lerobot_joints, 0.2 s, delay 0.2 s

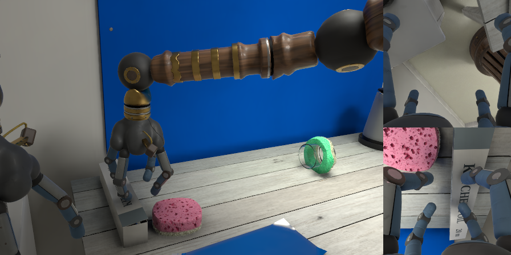R joints 26 64 -87 66 61 -79 14, 816 -151 79, 7 -2 -100, 89 45 5, 72, tips 0 -46 179, 46 0 179, 0 45 178, -46 0 179. L joints 46 49 -81 102 50 -104 138, 653 178 142, 0 0 -100, 0 -100 0, 195, tips 0 110 179, 110 0 179, 0 -110 179, -110 0 179. Torso joints 482. Camera 223 224 455, 70 -65 -31, -67 -74 3
{"right_j1.pos": 26.2, "right_j2.pos": 63.7, "right_j3.pos": -87.2, "right_j4.pos": 65.7, "right_j5.pos": 61.1, "right_j6.pos": -79.5, "right_j7.pos": 14.4, "right_grip.pos": 37, "right_thumb_x.pos": 0.0, "right_thumb_y.pos": -46.1, "right_thumb_z.pos": 178.7, "right_index_x.pos": 46.0, "right_index_y.pos": 0.2, "right_index_z.pos": 179.1, "right_middle_x.pos": 0.3, "right_middle_y.pos": 45.3, "right_middle_z.pos": 178.4, "right_ring_x.pos": -46.1, "right_ring_y.pos": 0.0, "right_ring_z.pos": 179.0, "left_j1.pos": 45.5, "left_j2.pos": 49.3, "left_j3.pos": -81.0, "left_j4.pos": 101.7, "left_j5.pos": 50.5, "left_j6.pos": -104.2, "left_j7.pos": 137.6, "left_grip.pos": 100, "left_thumb_x.pos": 0.0, "left_thumb_y.pos": 109.7, "left_thumb_z.pos": 178.8, "left_index_x.pos": 109.8, "left_index_y.pos": 0.0, "left_index_z.pos": 178.8, "left_middle_x.pos": 0.0, "left_middle_y.pos": -109.8, "left_middle_z.pos": 178.8, "left_ring_x.pos": -109.8, "left_ring_y.pos": 0.0, "left_ring_z.pos": 178.8, "t1.pos": 481.7}

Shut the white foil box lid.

{"right_j1.pos": 26.4, "right_j2.pos": 63.1, "right_j3.pos": -87.4, "right_j4.pos": 65.1, "right_j5.pos": 60.7, "right_j6.pos": -78.8, "right_j7.pos": 13.9, "right_grip.pos": 37, "right_thumb_x.pos": 0.0, "right_thumb_y.pos": -45.4, "right_thumb_z.pos": 178.9, "right_index_x.pos": 46.0, "right_index_y.pos": -0.1, "right_index_z.pos": 179.0, "right_middle_x.pos": 0.2, "right_middle_y.pos": 45.9, "right_middle_z.pos": 179.2, "right_ring_x.pos": -45.4, "right_ring_y.pos": -0.1, "right_ring_z.pos": 178.8, "left_j1.pos": 45.4, "left_j2.pos": 49.3, "left_j3.pos": -81.0, "left_j4.pos": 101.6, "left_j5.pos": 50.5, "left_j6.pos": -104.2, "left_j7.pos": 137.6, "left_grip.pos": 100, "left_thumb_x.pos": 0.0, "left_thumb_y.pos": 109.7, "left_thumb_z.pos": 178.8, "left_index_x.pos": 109.8, "left_index_y.pos": 0.0, "left_index_z.pos": 178.8, "left_middle_x.pos": 0.0, "left_middle_y.pos": -109.8, "left_middle_z.pos": 178.8, "left_ring_x.pos": -109.8, "left_ring_y.pos": 0.0, "left_ring_z.pos": 178.8, "t1.pos": 481.6}
